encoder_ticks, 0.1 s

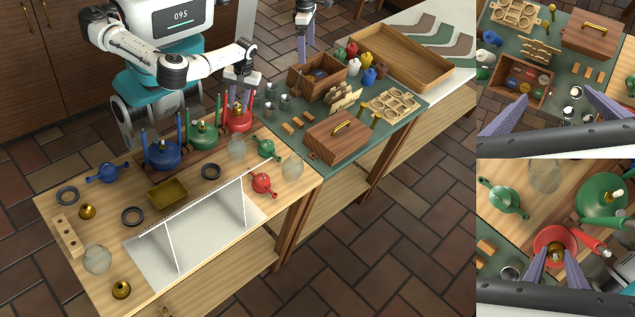R joints 89 -11 -98 88 -91 82 154, 325 134 79, 0 0 -100, -82 -57 0, 37. L joints 113 96 -92 128 -93 101 -120, 345 443 229, 22 13 -97, 50 -87 0, 128. Torso joints 378. Base. Camera 1107 -633 1059, -45 47 -76, 63 77 10
3056,1925,930,3046,1012,2979,3802,37,3332,3138,999,3504,995,3192,686,128,378,0,0,2048

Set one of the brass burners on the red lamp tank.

3056,1926,931,3047,1010,2980,3922,33,3331,3138,999,3504,995,3192,686,128,378,0,0,2048
